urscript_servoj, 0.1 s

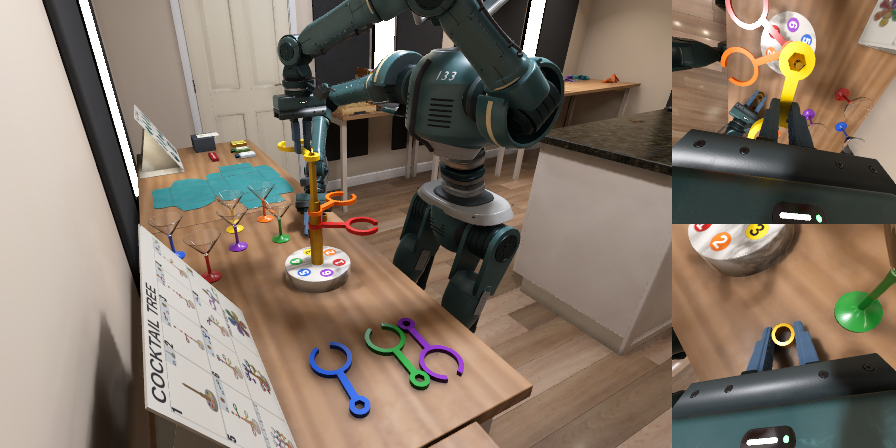R joints 61 69 -111 113 -119 8 -7, 367 -192 17, 35 62 -70, 87 -50 0, 27. L joints 136 -7 -130 81 -31 67 147, 433 -56 325, 0 0 -100, 100 0 0, 13. Torso joints 469. Base. Camera 741 766 566, -38 -80 -46, -90 44 -2
servoj([1.0618, 1.1966, -1.9365, 1.9806, -2.0704, 0.1323, -0.1224]) # right
rq_move(193) # right
servoj([2.3810, -0.1275, -2.2737, 1.4143, -0.5327, 1.1628, 2.5579]) # left
rq_move(225) # left
set_torso([0.469])
set_base([0.000, 0.000, 0.0000])

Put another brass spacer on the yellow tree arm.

servoj([1.0625, 1.1970, -1.9365, 1.9810, -2.0687, 0.1328, -0.1236]) # right
rq_move(255) # right
servoj([2.3404, -0.1449, -2.3020, 1.4463, -0.5561, 1.0883, 2.5751]) # left
rq_move(255) # left
set_base([0.000, 0.000, 0.0001])
